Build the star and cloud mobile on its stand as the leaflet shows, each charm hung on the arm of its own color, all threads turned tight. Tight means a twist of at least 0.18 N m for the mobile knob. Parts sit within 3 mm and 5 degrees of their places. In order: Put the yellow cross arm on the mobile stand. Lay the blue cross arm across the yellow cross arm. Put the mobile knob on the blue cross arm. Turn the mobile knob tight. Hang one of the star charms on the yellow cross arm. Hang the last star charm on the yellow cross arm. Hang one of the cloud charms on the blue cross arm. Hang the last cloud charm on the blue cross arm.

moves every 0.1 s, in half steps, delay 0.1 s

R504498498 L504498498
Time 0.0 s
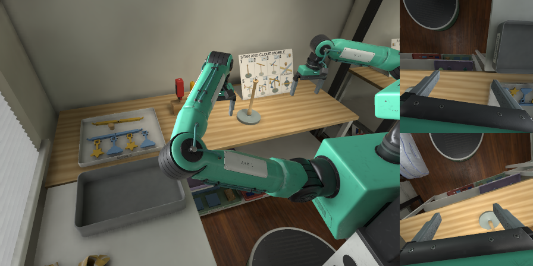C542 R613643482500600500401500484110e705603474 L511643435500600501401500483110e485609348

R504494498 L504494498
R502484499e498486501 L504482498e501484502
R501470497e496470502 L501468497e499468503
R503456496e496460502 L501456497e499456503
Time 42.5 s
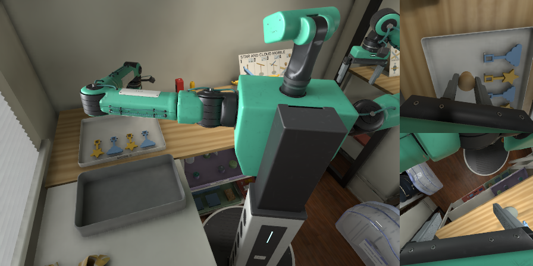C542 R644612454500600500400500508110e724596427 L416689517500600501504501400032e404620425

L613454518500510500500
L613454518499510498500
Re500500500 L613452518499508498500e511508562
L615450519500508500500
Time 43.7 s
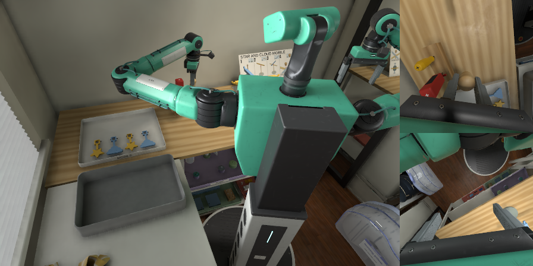C542 R644612454500600500400500508110e724596427 L490658530500600501485501401032e420623471

L613452515500508500500e571470584
L613458515502508499500e576454577
L614462517501508497500e581442569
L614472517501508497500e586454565
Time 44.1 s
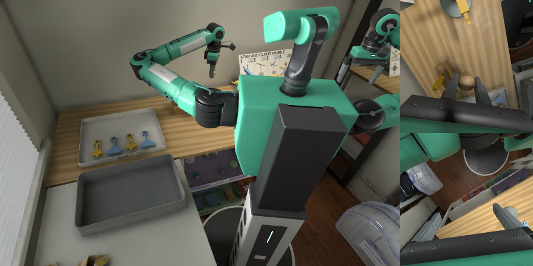C542 R644612454500600500400500508110e724596427 L515648534500600501479501402032e436616490

L617480518502508499500e595470564
L617492518502508499500e599484560
L617498518500508500500e602490553
L614504517502508499500e603494546
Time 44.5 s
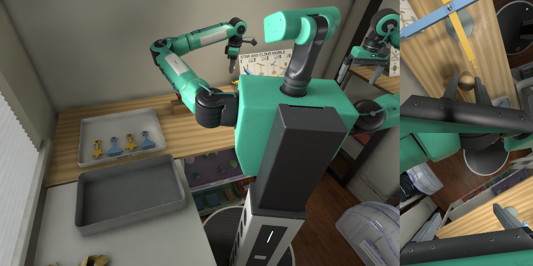C542 R644612454500600500400500508110e724596427 L541644538500600500473500404032e456608504

L609512515502508499500
L596516513501508497500
L577518512501506497500
L552516508502504499500
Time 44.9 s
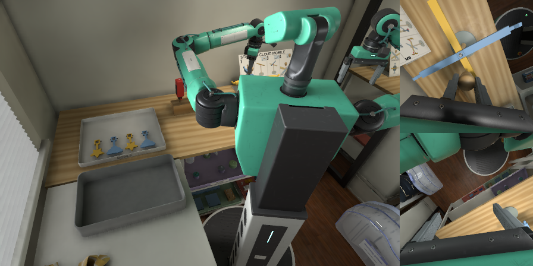C542 R645612454500600500400500508110e724596427 L566646542500600500467500406032e478608513

L531514503
L514508501
hold
L499500498
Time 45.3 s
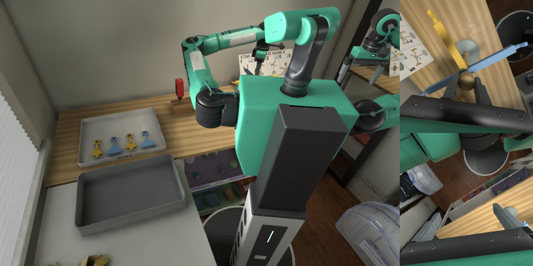C542 R644612454500600500400500508110e724596427 L574649543500600501465501406032e486609515

hold
hold
hold
hold
L494498497
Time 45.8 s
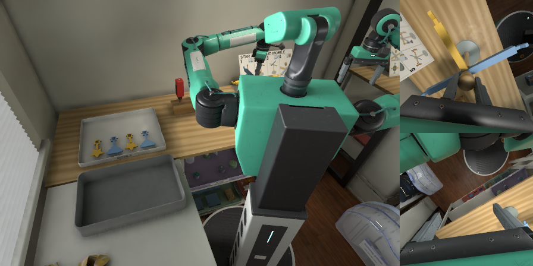C542 R644612454499600500400499508110e724596427 L575650543501600501465501406032e486609515

L492498498
hold
hold
hold
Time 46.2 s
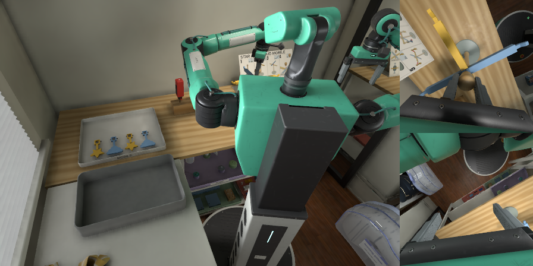C542 R644612454499600500400499508110e724596427 L574650543501600501465501406032e485609515

hold
L498500496
L498502496500502500500
L496506497
L496508497
L496508497
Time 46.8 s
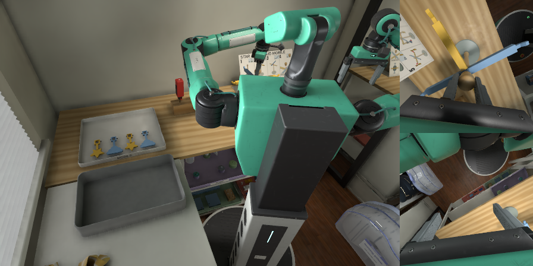C542 R644612454499600500400499508110e724596427 L574651543501600501464501407032e485610515

L498506496
L498506496
L498508496
L497506499
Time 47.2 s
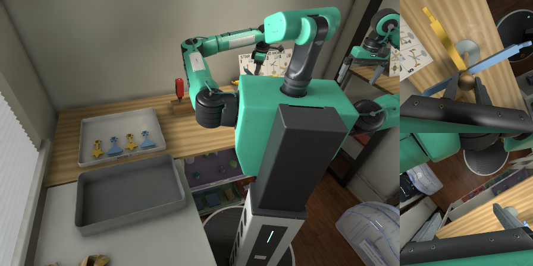C542 R644612454499600500400499508110e724596427 L574653543501600501464501407032e485611515

hold
hold
L496500497500546500500e503498501
L496500497500592500500
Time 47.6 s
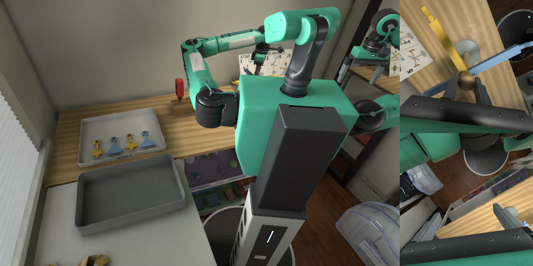C542 R644612454499600500400499508110e724596427 L574654543501600501464501407032e485611515

L496500497500608500500
L496500497498610501500
L496500497498610501500e503506501
L496500497500610500500
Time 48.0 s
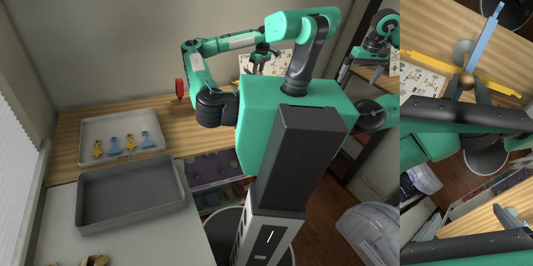C542 R644612454499600500400499509110e724596426 L574654543501600501410501457032e485613515

L496500497498610501500
L496500497498610501500e503506501
L496500497500608500500
L496500497500608500500
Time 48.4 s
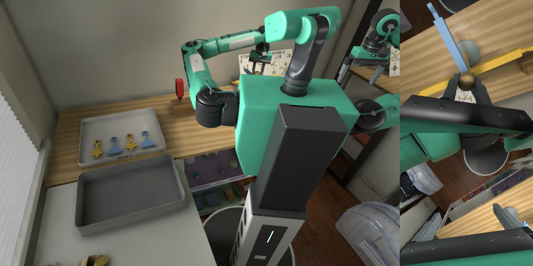C542 R644612454499600500400499508110e724596426 L574654543501600500408501539032e485614515

L496500497500610500500e503506501
L496500497500612500500
L496500497500612500500
L496502497500608500500e503504501
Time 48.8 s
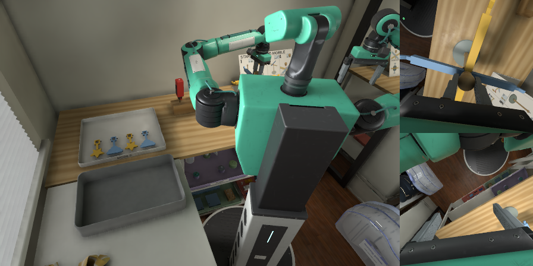C542 R644612454499600500400499508110e724596426 L574654543501600500467500594032e485615515

L496502497500610500500
L496502497498610501500
L496502497498610501500e503506501
L496502497500610500500
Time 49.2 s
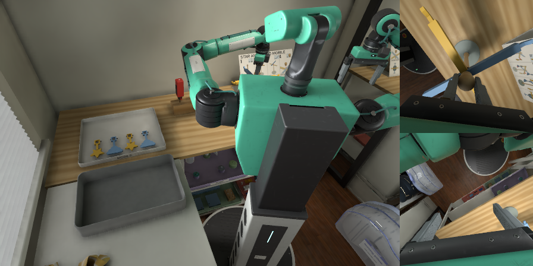C542 R644612454499600500400499508110e724596426 L574654543501600500547499588032e486616515

L496502497500610500500
L496502497498610501500e504502500
L496502497498608501500
L496502497500610500500
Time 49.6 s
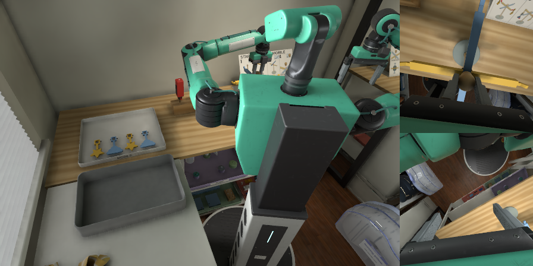C542 R644613454499600500400499508110e724596427 L574654543501600500597499524032e486616515

L496502497500612500500e503500501
L496502497500610500500
L496502497500610500500
L496502497498602501500
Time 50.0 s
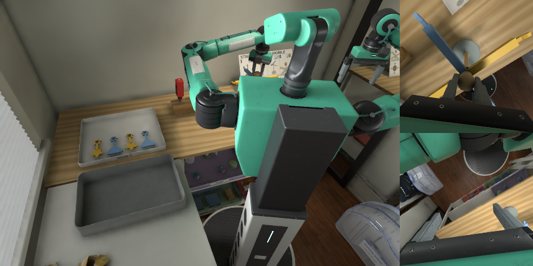C542 R644612454499600500400499508110e724597427 L574654543501600501583499444032e486617515

L496502497500562500500
L496502497500522500500
hold
hold
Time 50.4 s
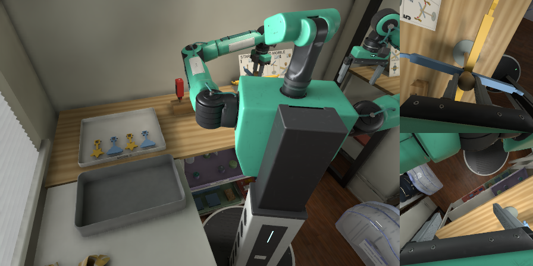C542 R644612454499600500400499508110e724597427 L574654543501600500546500411032e486618515

L497498499500500500500
hold
hold
hold
L497498499500500500500
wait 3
L497498499500500500512
L496500497500498500500
L498502496500496500500
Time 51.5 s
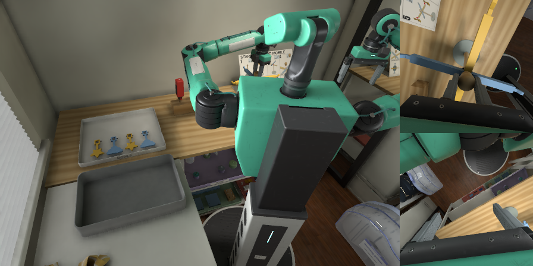C542 R644612454499600500400499508110e724597427 L574654543501600500546500411040e486618515

L498502496500492500500
L498498496500484500500
L496498497500448500500
L497498499500410500500
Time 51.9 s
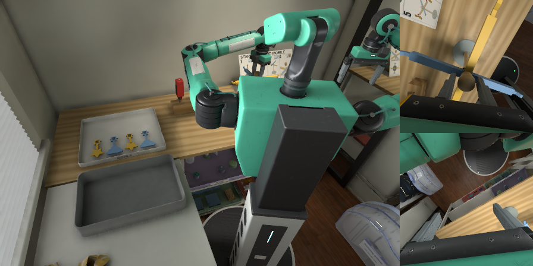C542 R644612454499600500400499508110e724597427 L574654543501600500552500415044e486618515

L497498499500394500500e503498501
L498498496500392500500
L498498496501390502500
L498498496501392502500e502492499
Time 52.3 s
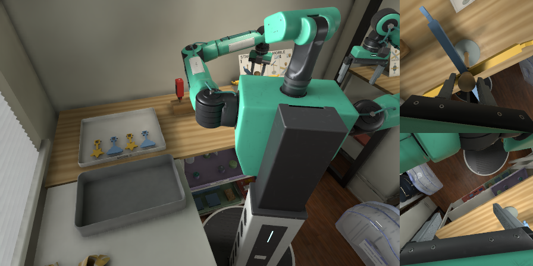C542 R644612454499600500400499508110e724596427 L574654543501600500596499473044e486618515

L499496498502392499500
L497498499500392500500
L497496499500390500500
L496498497500392500500e503494501
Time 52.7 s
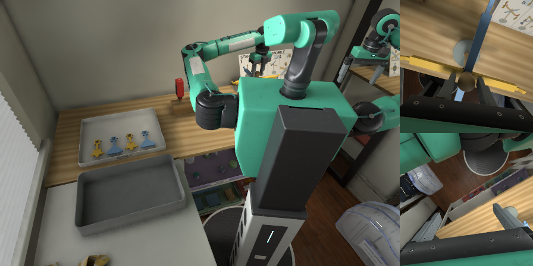C542 R644612454500600500400500509110e723597427 L574654543501600500585499552044e486617515

L498498496500392500500
L499498498500392500500
L499500498500392500500
L497498499501392502500e503496501
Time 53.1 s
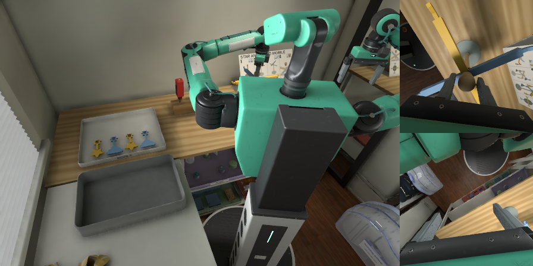C542 R644612454499600500400499508110e723597427 L574654543501600500519500598044e486616515

L496498497501390502500
L498498496500390500500e499492498
L498500496500392500500
L497496499500392500500
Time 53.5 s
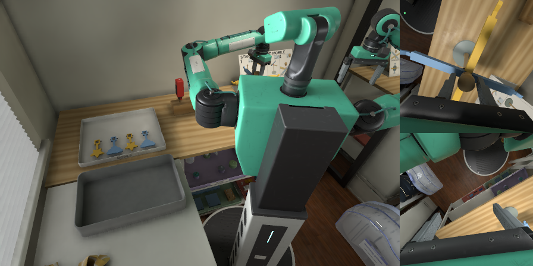C542 R644613454499600500400499508110e724597427 L574654543501600500440500580044e486615515

L497496499502392499500
L496498497500392500500e500492500
L498498496500392500500
L499498498500390500500
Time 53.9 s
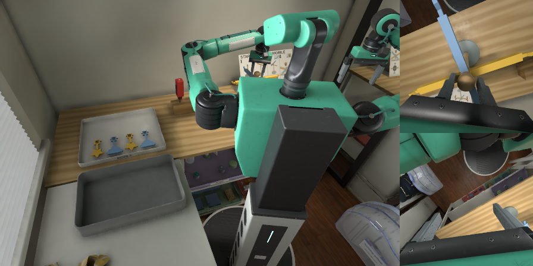C542 R644612454500600500400500508110e723597427 L574654543501600500401501511044e486614515

L499500498500394500500
L497498499502392499500e500496500
L496498497502390499500
L496496497500398500500
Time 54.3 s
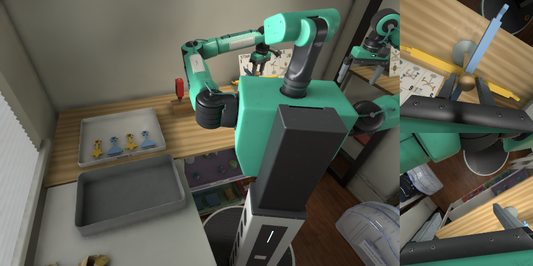C542 R644612454499600500400499508110e724597427 L574654543501600500425501434044e485613515

L498498496500438500500e502492499
hold
hold
hold
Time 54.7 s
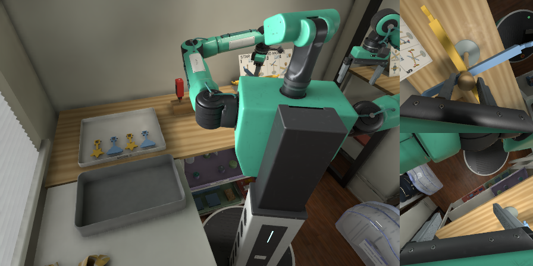C542 R644612454499600500400499508110e724597427 L574654543501600500465500406044e485612515

L496498497500500500482
hold
hold
hold
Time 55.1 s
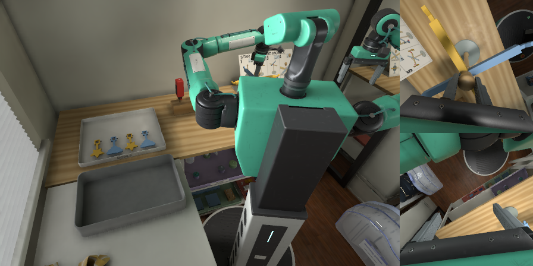C542 R644612454499600500400499508110e723597427 L574654543501600500465500406032e485612515

L498498496500508500500
L498498496500546500491
L498498496500588500500
L498500496500608500500
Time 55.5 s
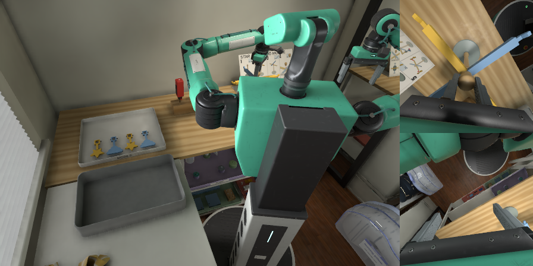C542 R644612454499600500400500508110e723597427 L574654543501600500443501418032e485612515

L498500496500610500500e503504501
L498500496499610498500
L498500496499610498500
L496500497500612500500
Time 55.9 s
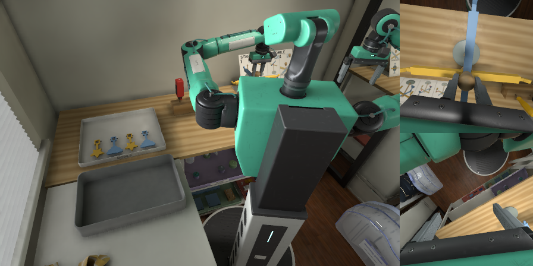C542 R644612454499600500400499508110e723597427 L574654543501600500401501486032e485614515

L496500497500610500500e503502501
L496500497500610500500
L496500497500610500500
L496500497498610501500
